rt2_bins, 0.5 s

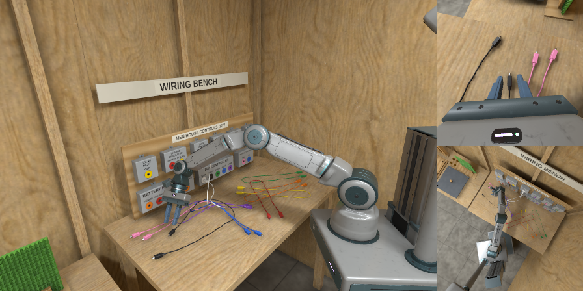R 745 -72 59, 20 53 -82, 94 -35 1, 31. Base. Camera 445 765 658, 9 -95 -31, -100 -8 -5

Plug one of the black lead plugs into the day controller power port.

0 126 127 122 125 130 125 184 128 128 128
